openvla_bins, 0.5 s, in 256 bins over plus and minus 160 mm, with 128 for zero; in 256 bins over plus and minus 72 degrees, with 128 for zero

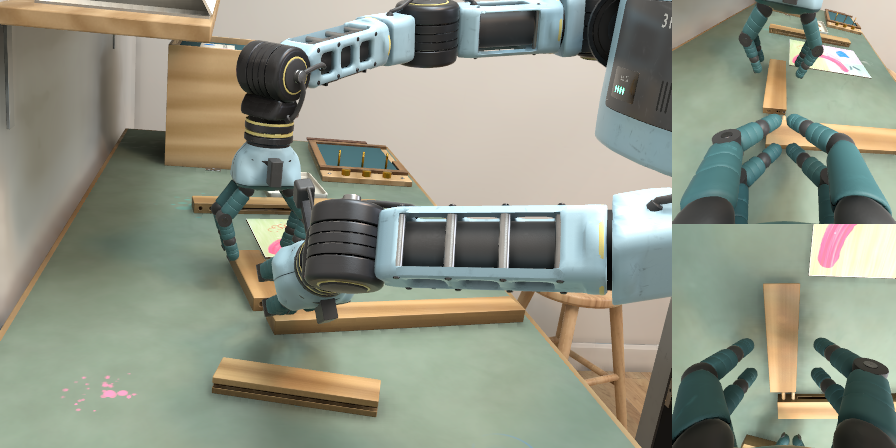R -97 26 986, -10 94 31, 95 0 32, 61, tips 19 -39 131, 19 39 131, -19 39 131, -19 -39 131. L -42 71 849, -23 24 94, 95 -13 27, 4, tips 19 10 131, 19 -10 131, -19 -10 131, -19 10 132. Base. Camera 396, 10 -95 -31

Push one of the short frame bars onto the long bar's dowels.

125 151 135 128 128 128 142 128 128 128 128 128 128 128 128 128 128 128 128 123 145 138 128 128 128 10 128 128 128 128 128 128 128 128 128 128 128 128 128 128 128
